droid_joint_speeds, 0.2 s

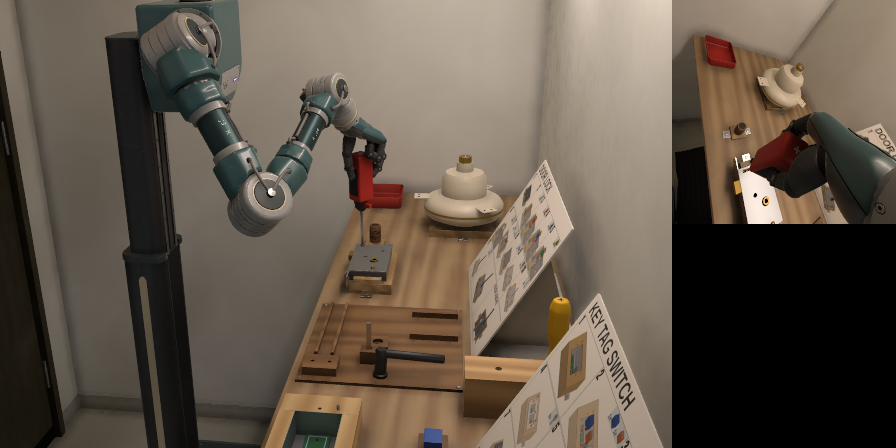R joints 32 23 -54 129 30 -89 25, 387 67 220, -1 1 -100, 70 72 -1, 36, tips 18 20 124, 24 71 125, 7 72 125, -10 43 56, -22 42 51. Torso joints 890. Base. Camera 579 -1538 693, -15 93 -35, 99 15 -2

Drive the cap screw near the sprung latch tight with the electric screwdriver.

[0.11, -0.04, 0.07, 0.08, 0.14, -0.17, 0.03, 0.78, -0.005, -0.007, 0.002, 0.000, 0.000, 0.000, 0.000, 0.000, 0.000, 0.000, 0.000, 0.000, 0.000, 0.000, 0.000, 0.001, 0.000, 0.000, 0.00]
